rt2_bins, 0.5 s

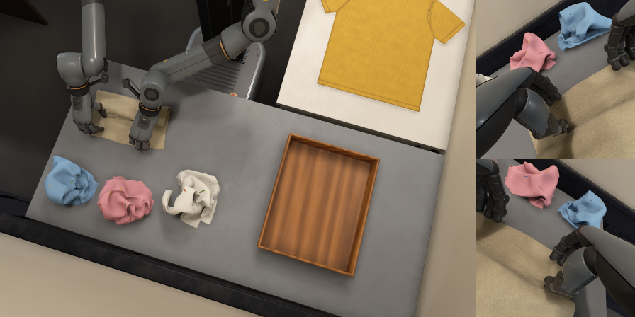R 575 -206 23, -2 17 -99, 100 4 -2, 30, tips 17 23 123, 26 70 125, 6 70 124, -15 70 121. L 576 -58 29, 1 -17 -99, -100 2 -1, 36, tips 17 -21 123, 26 -73 124, 6 -73 124, -15 -74 121. Base. Camera 783 347 1165, -19 -6 -98, -30 95 0

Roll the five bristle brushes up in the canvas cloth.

0 126 128 126 128 108 128 175 128 128 128 128 128 128 128 128 128 128 128 128 126 128 126 129 120 128 160 128 128 128 128 128 128 128 128 128 128 128 128 128 128 128
